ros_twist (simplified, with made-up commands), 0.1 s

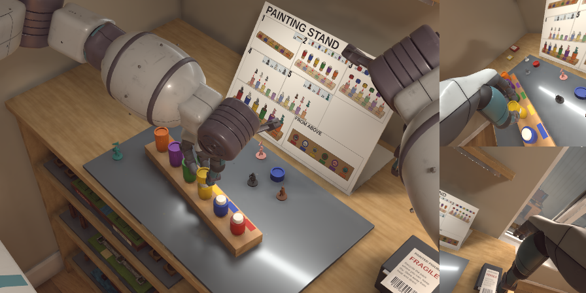R 705 -207 400, 12 1 -99, 99 -10 12, 119, tips 21 -14 152, 30 130 154, 6 130 155. L 567 178 115, -1 0 -100, -13 -99 0, 23, tips 21 -37 153, 34 -79 155, 8 -81 154. Camera 55 -473 997, 46 55 -70, 76 -64 0

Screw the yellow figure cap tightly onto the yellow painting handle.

right_twist: {linear: {x: 0.000, y: 0.000, z: 0.000}, angular: {x: 0.00, y: 0.00, z: 0.00}}
right_gripper: {position: 0.119}
right_thumb: {thumb_x: 0.000, thumb_y: 0.000, thumb_z: 0.000}
right_index: {index_x: 0.000, index_y: 0.000, index_z: 0.000}
right_middle: {middle_x: 0.000, middle_y: 0.000, middle_z: 0.000}
left_twist: {linear: {x: -0.001, y: 0.003, z: -0.032}, angular: {x: 0.00, y: 0.00, z: 0.00}}
left_gripper: {position: 0.008}
left_thumb: {thumb_x: 0.000, thumb_y: 0.000, thumb_z: 0.000}
left_index: {index_x: 0.000, index_y: 0.000, index_z: 0.000}
left_middle: {middle_x: 0.000, middle_y: 0.000, middle_z: 0.000}
